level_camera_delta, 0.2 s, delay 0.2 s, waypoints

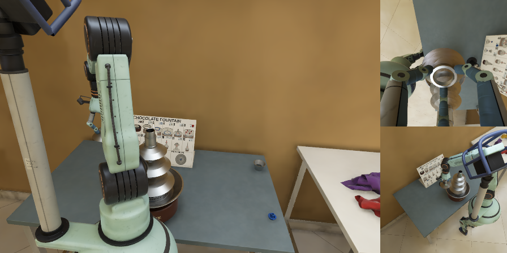R -348 488 878, -1 100 1, 64 0 77, 48, tips 0 -32 146, 28 16 146, -29 17 146. Base. Camera 913, 2 47 88, 100 -4 0

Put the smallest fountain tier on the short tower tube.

R620418481500500499485t500525489i467481481m533481482 B500500500
